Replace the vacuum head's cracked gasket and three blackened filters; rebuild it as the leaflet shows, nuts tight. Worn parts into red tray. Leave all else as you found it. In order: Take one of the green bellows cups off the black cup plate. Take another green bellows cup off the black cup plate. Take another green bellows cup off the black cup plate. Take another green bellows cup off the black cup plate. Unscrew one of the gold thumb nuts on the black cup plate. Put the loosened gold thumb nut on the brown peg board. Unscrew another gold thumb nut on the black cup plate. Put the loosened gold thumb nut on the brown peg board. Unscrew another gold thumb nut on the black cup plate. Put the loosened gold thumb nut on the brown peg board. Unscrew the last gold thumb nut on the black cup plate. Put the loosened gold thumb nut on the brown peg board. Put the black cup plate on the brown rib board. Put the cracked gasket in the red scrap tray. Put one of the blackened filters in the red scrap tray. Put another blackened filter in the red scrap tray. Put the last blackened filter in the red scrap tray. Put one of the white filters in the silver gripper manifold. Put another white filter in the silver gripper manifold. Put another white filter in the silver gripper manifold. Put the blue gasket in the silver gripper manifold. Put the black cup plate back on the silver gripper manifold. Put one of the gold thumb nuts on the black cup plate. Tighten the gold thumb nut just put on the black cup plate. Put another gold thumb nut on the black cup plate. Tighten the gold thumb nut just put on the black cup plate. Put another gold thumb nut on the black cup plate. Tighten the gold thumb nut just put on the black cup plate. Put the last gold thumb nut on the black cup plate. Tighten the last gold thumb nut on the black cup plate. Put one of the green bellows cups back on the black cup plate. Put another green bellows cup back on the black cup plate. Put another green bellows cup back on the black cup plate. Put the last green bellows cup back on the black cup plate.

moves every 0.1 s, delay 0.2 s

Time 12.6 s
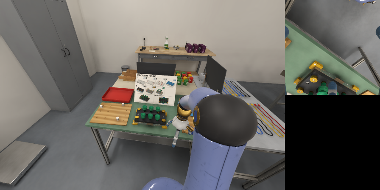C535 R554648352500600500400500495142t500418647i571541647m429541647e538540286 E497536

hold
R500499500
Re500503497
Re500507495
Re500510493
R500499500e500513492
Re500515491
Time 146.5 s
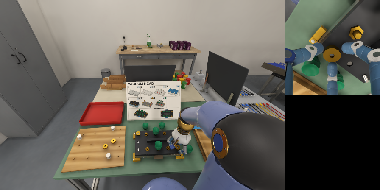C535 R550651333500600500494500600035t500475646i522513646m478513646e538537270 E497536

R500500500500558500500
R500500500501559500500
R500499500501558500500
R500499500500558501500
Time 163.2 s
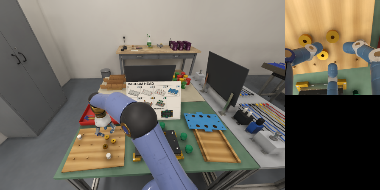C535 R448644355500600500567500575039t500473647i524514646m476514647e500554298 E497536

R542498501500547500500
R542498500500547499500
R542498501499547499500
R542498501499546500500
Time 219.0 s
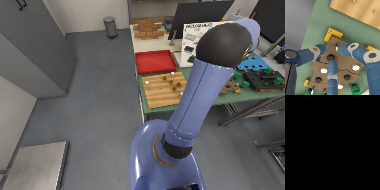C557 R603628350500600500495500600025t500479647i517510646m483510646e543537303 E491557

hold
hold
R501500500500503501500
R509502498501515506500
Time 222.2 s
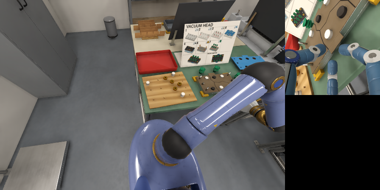C557 R640646342487545588506589455023t500476647i514509647m485509647e590564306 E491557

hold
hold
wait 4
R499514508
R498526516
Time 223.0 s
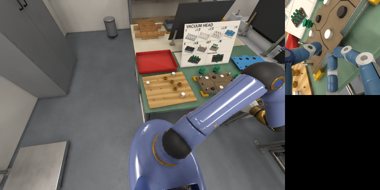C557 R640646342487545588506589455016t500472647i509505647m491505647e590564306 E491557

R498523521
R497511521501501500500
R498502513505501500500
R499499504509500501500
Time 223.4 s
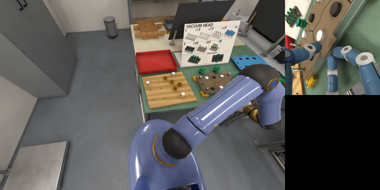C557 R639655349487545588506589455016t500471647i509505647m491505647e592569310 E491557

R500497499514500502500e514514494
R500496498517500502500
R500496498518500503500
R500496498518500503500e519518484
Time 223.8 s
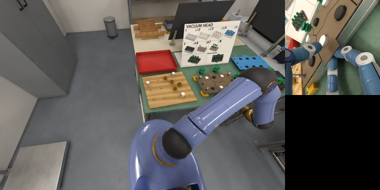C557 R639654352486530594504595470016t500471647i509505647m491505647e597574308 E491557

R500497499512500501500e512511488
hold
hold
R500500500
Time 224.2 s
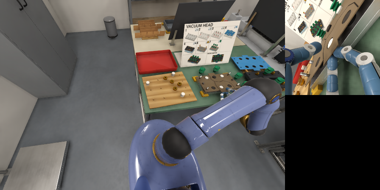C557 R639652351486510598502599490016t500471647i509505647m491505647e602579303 E491557

Rt500503500i497498500m502499500
Rt500506500i496497500m504497500
Ri495497500
Rt500506500m504498500
Rt500506500
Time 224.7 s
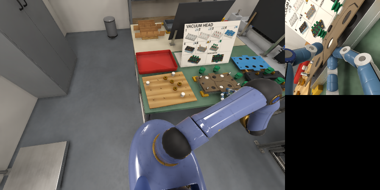C557 R639652351486510598502599490010t500476647i507504648m493504647e602579303 E491557

Rt500506500
Rt500506500
Rt500506500
Rt500506500
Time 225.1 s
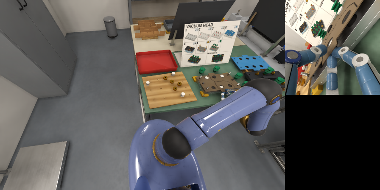C557 R639652351486510598502599490005t500483647i506503648m493503648e602579303 E491557

Rt500506500
Rt500501499i496498498m504498498
Rt500515491i477487483m523487483
Rt500529479i462478462m538479462
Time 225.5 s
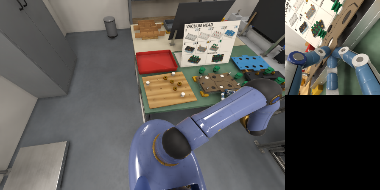C557 R639652351486510598502599490002t500488647i506503648m493503648e602579303 E491557

Rt500537469i456475443m544475443
Rm543476445
hold
R500500500502500501500t500534471
R500499500504500501500e506503491
R500499500505500501500e507503488
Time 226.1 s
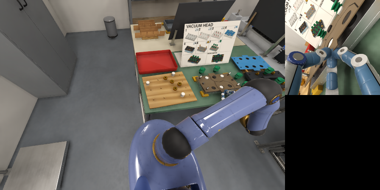C557 R639652351486510598502599490000t500490645i504502647m495502647e602579303 E491557

R500499499506500500500
R500499500506500501500e507505489
R500497500506500501500
R500496499e505502490
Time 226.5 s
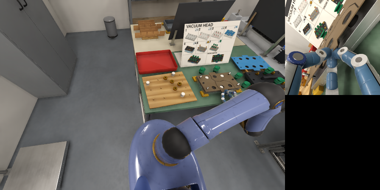C557 R639651351486503599500600497000t500491645i504502647m495502647e605581298 E491557

R500496500e502496490
R500495499i457476445e501495491
R500494500e500495493
R500493500e500494492
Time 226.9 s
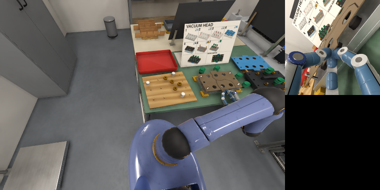C557 R639650351486498599500600501000t500491645i504502647m495502647e606580294 E491557

R500493499e500494492
R500494499
R500494500
R500494500
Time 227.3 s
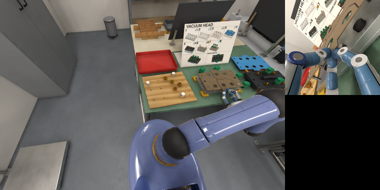C557 R639647351486499599500600501000t500491645i504502647m495502647e606577292 E491557

R500494500501500500500
R500494500
R500494500
hold
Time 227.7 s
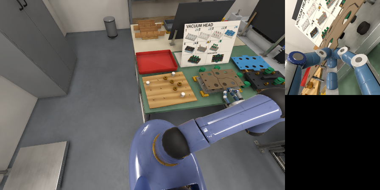C557 R639645351486498599500600502000t500491645i504502647m495502647e605576291 E491557

hold
hold
R496488502501499500500
R489477505501498500500
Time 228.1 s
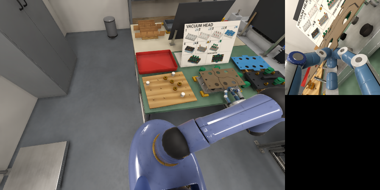C557 R639644351486498599500600502000t500491645i504502647m495502647e605575291 E491557

R474477513500496500500
R460483520500494500500
R452487524500492500500
R450489525499492500500
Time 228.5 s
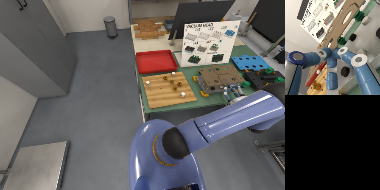C557 R631636355482498598500600502000t500491645i504502647m495502647e599566294 E491557

R450491523499492500500
R449492520500492500500
R446493517499492499500
R445494514499493499500
